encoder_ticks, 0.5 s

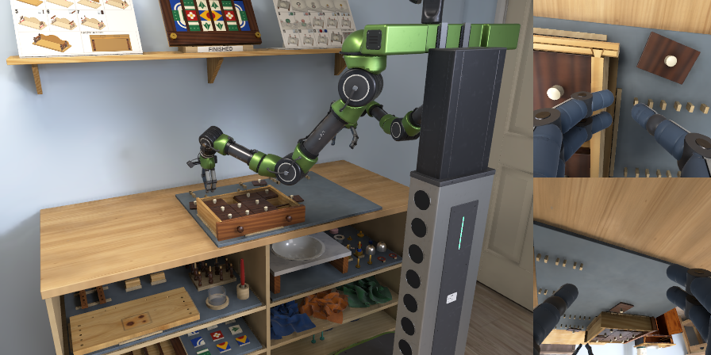R joints 10 44 63 45 -86 158, 709 -201 179, -24 44 -87, -88 -47 0, 83, tips 0 -51 146, 12 49 147, -12 50 146. L joints 36 32 78 23 -77 144, 607 556 111, -1 0 -100, 100 -1 -1, 17, tips 0 18 146, 12 -16 146, -12 -16 146. Torso joints 676. Base. Camera -987 1109 723, 84 -43 -32, -46 -89 -1
2166,2546,2763,2555,1068,3844,83,0,-51,146,12,49,147,-12,50,146,2463,2408,2934,2313,1172,3687,17,0,18,146,12,-16,146,-12,-16,146,676,0,0,2048

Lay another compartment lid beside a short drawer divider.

2166,2545,2765,2555,1066,3845,84,0,-51,146,12,50,147,-12,50,147,2456,2568,2596,2340,1338,3606,17,0,17,145,12,-17,147,-12,-17,147,676,0,0,2048
